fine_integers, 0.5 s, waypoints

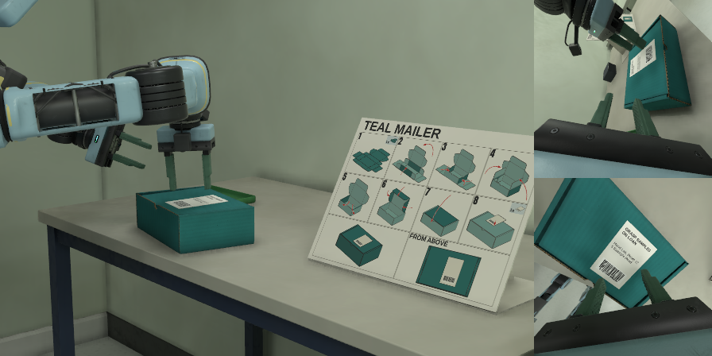R 560 -37 902, 7 1 -100, 83 -55 5, 62. L 516 148 939, 68 -67 -30, -35 6 -93, 36. Base. Camera -46 -1662 1235, 43 89 -18, 90 -44 -1
55988,-3727,90234,27443,14819,1074,6235,51585,14785,93906,-11016,20038,-16086,3580,0,0,0

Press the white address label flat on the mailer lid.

56469,-15196,93336,29650,8835,3006,10955,51374,18464,94927,-10996,20031,-16082,10980,-14,0,-1
